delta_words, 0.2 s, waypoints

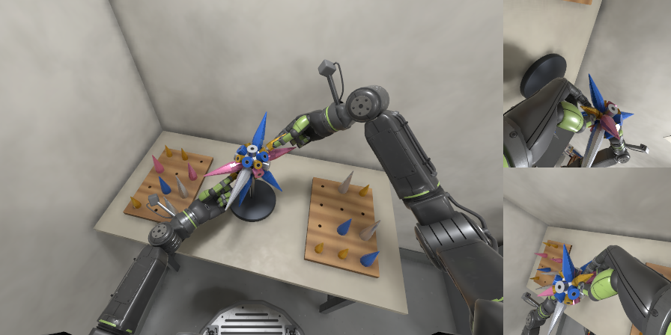R 65 421 411, -81 51 -29, 4 54 84, 6, tips 16 32 124, 16 60 126, 6 45 62, -10 43 56, -22 41 51. L -60 515 360, 71 -59 37, -27 -72 -64, 5, tips 15 -33 124, 16 -61 125, 7 -45 63, -10 -43 55, -22 -42 51. Base. Head 0 52. Camera 1417, 0 79 61, 100 0 0

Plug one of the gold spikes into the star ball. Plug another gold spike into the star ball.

R left 5 down 4 near 2 tipaway 0 close 6t500512497i502488496m500499501r500500500l501499501 L right 4 up 4 away 2 close 5t501488497i501511496m500501500r500500500l500500500 E500500
